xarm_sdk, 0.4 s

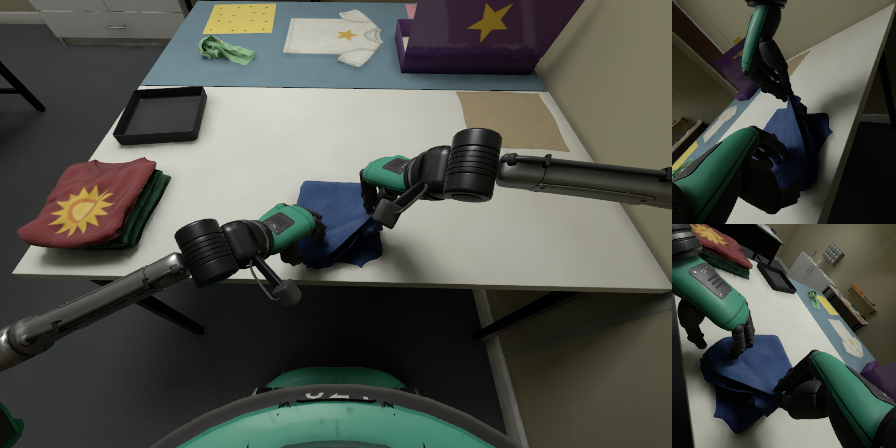R 420 -70 880, 3 1 -100, 80 59 3, 0, tips 14 41 125, 22 53 126, 3 50 126, -12 47 122, -28 49 109. L 371 54 827, 14 -11 -98, -78 60 -17, 38, tips 15 -20 125, 21 -74 126, 4 -73 125, -13 -75 122, -28 -76 109. Base. Head 0 51. Camera 121 0 1298, 54 0 -84, 0 -100 0
right.set_servo_cartesian([420.3, -70.1, 880.0, 178.2, 0.3, 126.5])
right.set_gripper_position(0)
right.move_thumb(14.1, 40.8, 125.1)
right.move_index(21.6, 52.9, 126.4)
right.move_middle(3.4, 50.3, 125.7)
right.move_ring(-12.2, 47.2, 122.0)
right.move_little(-27.6, 48.7, 109.4)
left.set_servo_cartesian([371.1, 54.3, 826.6, -169.9, -0.4, -127.3])
left.set_gripper_position(339)
left.move_thumb(15.3, -20.2, 124.7)
left.move_index(21.3, -73.9, 125.8)
left.move_middle(4.4, -73.1, 124.9)
left.move_ring(-12.6, -74.5, 121.6)
left.move_little(-27.7, -75.9, 109.1)
base.move(0.0, 0.0, 0.0)
head.move(0.0, 51.1)

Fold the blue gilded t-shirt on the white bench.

right.move_thumb(18.6, 74.9, 108.5)
right.move_index(19.0, 31.1, 116.2)
right.move_middle(4.6, 41.3, 120.8)
right.move_ring(-12.2, 47.1, 121.9)
right.move_little(-27.3, 48.9, 109.4)
left.set_servo_cartesian([372.2, 54.3, 806.0, -169.9, -0.3, -127.3])
left.move_thumb(15.5, -20.3, 124.8)
left.move_index(21.3, -73.8, 125.9)
left.move_middle(4.5, -73.2, 124.9)
left.move_ring(-12.6, -74.6, 121.6)
left.move_little(-27.6, -76.0, 109.0)
base.move(0.1, 0.0, 0.0)
head.move(0.0, 51.0)
